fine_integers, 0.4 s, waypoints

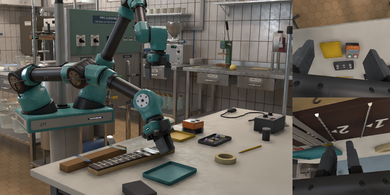R 931 57 39, 57 10 -82, -18 98 -1, 21. L 535 277 247, 0 0 -100, 0 100 0, 94. Camera 1940 -651 438, -84 52 -17, 52 85 1
93093,5703,3946,-2366,25191,672,2108,53501,27716,24656,1,31416,-1,9400

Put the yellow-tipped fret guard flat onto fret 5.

92089,5340,3975,-2359,25187,682,2108,53500,27717,24658,1,31416,-1,9400
